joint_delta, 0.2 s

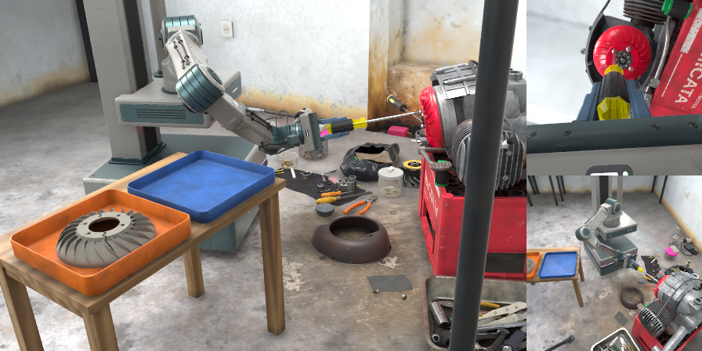R joints 66 96 39 123 -62 -77 24, 557 -53 394, 98 13 18, 21 -26 -94, 31. Torso joints 98. Base. Camera 746 -1589 952, -25 87 -42, 97 25 -6

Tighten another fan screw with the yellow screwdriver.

R543537531499478552753490 B500500500
